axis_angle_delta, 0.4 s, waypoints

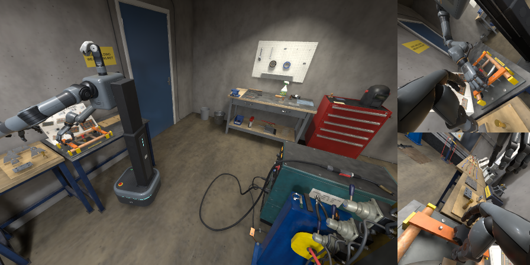R 412 218 45, 1 0 -100, 49 87 0, 66, tips 16 6 124, 27 88 125, 6 88 125, -16 85 122. L 465 383 194, 23 -25 -94, 19 96 -21, 80, tips 17 1 124, 28 -95 125, 6 -95 125, -17 -95 121. Base. Camera -889 1080 822, 12 -84 -53, -99 -16 3

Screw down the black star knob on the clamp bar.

right position: 0.0 0.0 0.0; rotation: -0.01 0.00 1.00 2.3; gripper: 6.7; thumb: 0.1 -0.1 0.0; index: 0.0 0.1 0.0; middle: 0.0 0.0 0.0; ring: -0.1 0.4 0.0
left position: 0.0 0.0 0.0; rotation: -0.89 -0.46 0.08 0.1
base: 0.0 0.0 0.0
